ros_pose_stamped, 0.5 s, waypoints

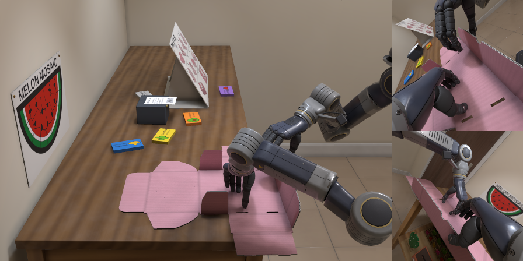R 468 -38 854, 32 22 -92, 77 50 39, 54, tips 15 12 124, 21 80 125, 4 80 125, -12 81 122, -27 83 109. L 566 48 797, 0 0 -100, 0 100 0, 53, tips 15 -13 124, 21 -81 125, 4 -81 125, -12 -81 122, -28 -83 110. Base. Camera 680 1062 1464, 1 -91 -42, -100 -1 -1
right_pose: {position: {x: 0.4679, y: -0.0383, z: 0.8543}, orientation: {x: 0.467, y: 0.862, z: 0.175, w: 0.092}}
right_gripper: {position: 0.0536}
right_thumb: {thumb_x: 0.0147, thumb_y: 0.0116, thumb_z: 0.1241}
right_index: {index_x: 0.0213, index_y: 0.0802, index_z: 0.1251}
right_middle: {middle_x: 0.0036, middle_y: 0.0802, middle_z: 0.1249}
right_ring: {ring_x: -0.0122, ring_y: 0.0813, ring_z: 0.1216}
right_little: {little_x: -0.0273, little_y: 0.0831, little_z: 0.1091}
left_pose: {position: {x: 0.5659, y: 0.0479, z: 0.7974}, orientation: {x: -0.002, y: 1.000, z: -0.002, w: 0.002}}
left_gripper: {position: 0.0529}
left_thumb: {thumb_x: 0.0154, thumb_y: -0.0131, thumb_z: 0.1243}
left_index: {index_x: 0.0209, index_y: -0.0807, index_z: 0.1255}
left_middle: {middle_x: 0.0039, middle_y: -0.0814, middle_z: 0.1252}
left_ring: {ring_x: -0.0123, ring_y: -0.0811, ring_z: 0.1215}
left_little: {little_x: -0.0276, little_y: -0.0826, little_z: 0.1096}
base: {forward: 0.0000, left: 0.0000, turn_left: 0.000}

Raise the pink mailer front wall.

right_pose: {position: {x: 0.5113, y: -0.0390, z: 0.8488}, orientation: {x: 0.514, y: 0.846, z: 0.121, w: 0.072}}
right_gripper: {position: 0.0367}
right_thumb: {thumb_x: 0.0144, thumb_y: 0.0206, thumb_z: 0.1241}
right_index: {index_x: 0.0209, index_y: 0.0802, index_z: 0.1252}
right_ring: {ring_x: -0.0123, ring_y: 0.0814, ring_z: 0.1216}
left_pose: {position: {x: 0.5653, y: 0.0488, z: 0.7889}, orientation: {x: -0.002, y: 1.000, z: 0.000, w: 0.000}}
left_gripper: {position: 0.0494}
left_thumb: {thumb_x: 0.0134, thumb_y: -0.0159, thumb_z: 0.1243}
left_index: {index_x: 0.0219, index_y: -0.0807, index_z: 0.1254}
left_middle: {middle_x: 0.0040, middle_y: -0.0803, middle_z: 0.1253}
left_ring: {ring_x: -0.0123, ring_y: -0.0813, ring_z: 0.1215}
left_little: {little_x: -0.0276, little_y: -0.0830, little_z: 0.1094}
base: {forward: -0.0001, left: 0.0000, turn_left: 0.000}
